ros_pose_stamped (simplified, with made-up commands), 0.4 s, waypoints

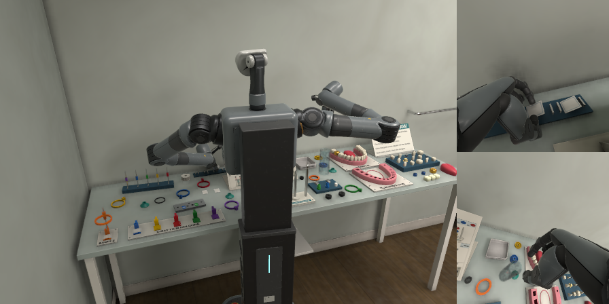R 419 -431 1182, 0 1 -100, 95 -32 0, 17, tips 17 23 124, 26 69 125, 6 44 75, -13 40 67. L 596 152 879, 8 -43 -90, -95 -30 5, 12, tips 17 -26 108, 26 -65 109, 6 -44 67, -13 -41 60. Base. Camera -1190 234 1754, 91 -8 -40, -11 -99 -4
right_pose: {position: {x: 0.4193, y: -0.4309, z: 1.1817}, orientation: {x: -0.813, y: -0.582, z: -0.005, w: 0.004}}
right_gripper: {position: 0.0165}
right_thumb: {thumb_x: 0.0169, thumb_y: 0.0234, thumb_z: 0.1238}
right_index: {index_x: 0.0255, index_y: 0.0690, index_z: 0.1249}
right_middle: {middle_x: 0.0056, middle_y: 0.0439, middle_z: 0.0750}
right_ring: {ring_x: -0.0131, ring_y: 0.0403, ring_z: 0.0667}
left_pose: {position: {x: 0.5964, y: 0.1521, z: 0.8791}, orientation: {x: 0.790, y: -0.571, z: 0.163, w: 0.151}}
left_gripper: {position: 0.0116}
left_thumb: {thumb_x: 0.0173, thumb_y: -0.0263, thumb_z: 0.1077}
left_index: {index_x: 0.0256, index_y: -0.0647, index_z: 0.1093}
left_middle: {middle_x: 0.0056, middle_y: -0.0442, middle_z: 0.0674}
left_ring: {ring_x: -0.0133, ring_y: -0.0411, ring_z: 0.0601}
base: {forward: 0.0000, left: 0.0000, turn_left: 0.000}

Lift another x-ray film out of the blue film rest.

right_pose: {position: {x: 0.4191, y: -0.4306, z: 1.1818}, orientation: {x: -0.813, y: -0.582, z: -0.005, w: 0.004}}
right_gripper: {position: 0.0164}
right_thumb: {thumb_x: 0.0172, thumb_y: 0.0229, thumb_z: 0.1237}
right_index: {index_x: 0.0259, index_y: 0.0684, index_z: 0.1249}
right_middle: {middle_x: 0.0056, middle_y: 0.0439, middle_z: 0.0751}
right_ring: {ring_x: -0.0132, ring_y: 0.0403, ring_z: 0.0663}
left_pose: {position: {x: 0.5829, y: 0.2100, z: 0.8852}, orientation: {x: 0.798, y: -0.576, z: 0.130, w: 0.118}}
left_gripper: {position: 0.0088}
left_thumb: {thumb_x: 0.0173, thumb_y: -0.0273, thumb_z: 0.1068}
left_index: {index_x: 0.0256, index_y: -0.0614, index_z: 0.1081}
left_middle: {middle_x: 0.0056, middle_y: -0.0440, middle_z: 0.0684}
left_ring: {ring_x: -0.0134, ring_y: -0.0410, ring_z: 0.0605}
base: {forward: 0.0003, left: 0.0000, turn_left: 0.000}
